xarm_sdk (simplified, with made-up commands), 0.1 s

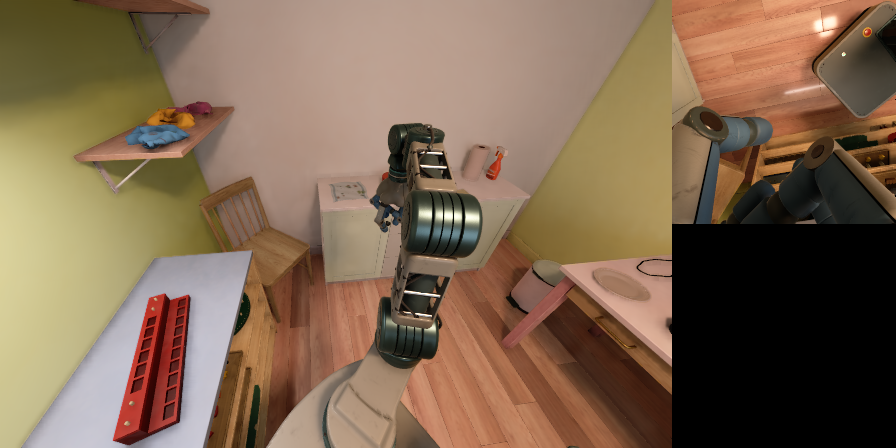R 322 -373 1141, 0 0 -100, 0 100 0, 31, tips 0 -26 157, -23 0 98, 0 24 157, -21 0 125. Base. Camera 7 108 1576, 61 -50 -62, -64 -77 0
arm.set_servo_cartesian([322.0, -373.0, 1141.1, -180.0, 0.0, 180.0])
arm.set_gripper_position(165)
arm.move_thumb(0.0, -26.4, 157.4)
arm.move_index(-23.3, 0.0, 98.3)
arm.move_middle(0.0, 23.7, 157.1)
arm.move_ring(-21.1, 0.0, 124.5)
base.move(0.0, 0.0, 0.0)

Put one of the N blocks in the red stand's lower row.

arm.set_servo_cartesian([321.9, -372.7, 1141.5, -180.0, 0.0, 180.0])
arm.set_gripper_position(164)
arm.move_thumb(0.0, -26.5, 157.4)
arm.move_index(-23.1, 0.0, 97.9)
arm.move_middle(0.0, 23.9, 157.2)
arm.move_ring(-20.9, 0.0, 124.3)
base.move(14.4, 0.8, 6.7)
